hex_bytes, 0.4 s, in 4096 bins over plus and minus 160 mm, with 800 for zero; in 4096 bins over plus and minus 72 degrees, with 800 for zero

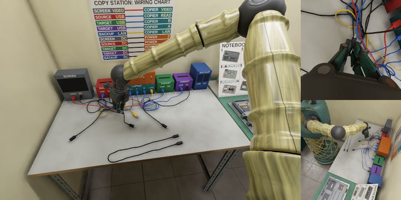R -170 531 572, -22 96 19, 64 0 77, 11. Base. Head -18 40. Camera 1413, 0 64 77, 100 0 0

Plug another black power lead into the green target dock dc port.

605D80778744857A37EBB800800800800800
